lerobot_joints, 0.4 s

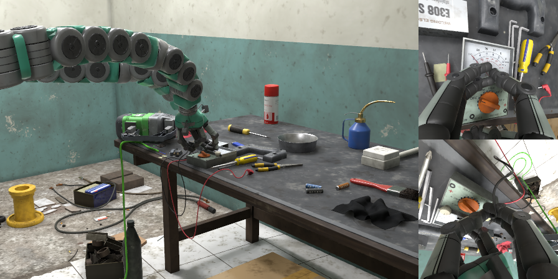R joints 1 28 -8 5 16 19 -128, 888 16 64, 27 28 -92, -72 69 0, 0, tips 0 -5 142, 12 0 143, -12 11 147. L joints -6 33 -2 -1 12 19 107, 976 15 49, 46 -25 -85, 12 -93 34, 0, tips 0 10 145, 12 -2 146, -12 4 140. Camera -92 -1377 530, 58 77 -25, 80 -61 -1
{"right_j1.pos": 0.5, "right_j2.pos": 27.9, "right_j3.pos": -7.7, "right_j4.pos": 5.3, "right_j5.pos": 16.1, "right_j6.pos": 18.6, "right_j7.pos": -128.0, "right_grip.pos": 0, "right_thumb_x.pos": 0.0, "right_thumb_y.pos": -5.4, "right_thumb_z.pos": 141.8, "right_index_x.pos": 11.5, "right_index_y.pos": -0.3, "right_index_z.pos": 142.9, "right_middle_x.pos": -11.5, "right_middle_y.pos": 11.0, "right_middle_z.pos": 147.1, "left_j1.pos": -6.0, "left_j2.pos": 32.7, "left_j3.pos": -1.8, "left_j4.pos": -0.9, "left_j5.pos": 11.6, "left_j6.pos": 18.5, "left_j7.pos": 107.2, "left_grip.pos": 0, "left_thumb_x.pos": 0.0, "left_thumb_y.pos": 10.0, "left_thumb_z.pos": 145.5, "left_index_x.pos": 11.5, "left_index_y.pos": -2.0, "left_index_z.pos": 145.9, "left_middle_x.pos": -11.5, "left_middle_y.pos": 3.5, "left_middle_z.pos": 139.9}

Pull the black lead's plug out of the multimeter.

{"right_j1.pos": 1.0, "right_j2.pos": 27.0, "right_j3.pos": -8.0, "right_j4.pos": 6.3, "right_j5.pos": 17.0, "right_j6.pos": 18.3, "right_j7.pos": -128.6, "right_grip.pos": 0, "right_thumb_x.pos": 0.0, "right_thumb_y.pos": 23.4, "right_thumb_z.pos": 121.2, "right_index_x.pos": 11.5, "right_index_y.pos": -20.3, "right_index_z.pos": 129.7, "right_middle_x.pos": -11.5, "right_middle_y.pos": -19.1, "right_middle_z.pos": 129.9, "left_j1.pos": -6.2, "left_j2.pos": 33.0, "left_j3.pos": -1.8, "left_j4.pos": -1.0, "left_j5.pos": 11.3, "left_j6.pos": 18.4, "left_j7.pos": 107.3, "left_grip.pos": 0, "left_thumb_x.pos": 0.0, "left_thumb_y.pos": -25.6, "left_thumb_z.pos": 120.4, "left_index_x.pos": 11.5, "left_index_y.pos": 24.3, "left_index_z.pos": 128.1, "left_middle_x.pos": -11.5, "left_middle_y.pos": 19.6, "left_middle_z.pos": 130.6}
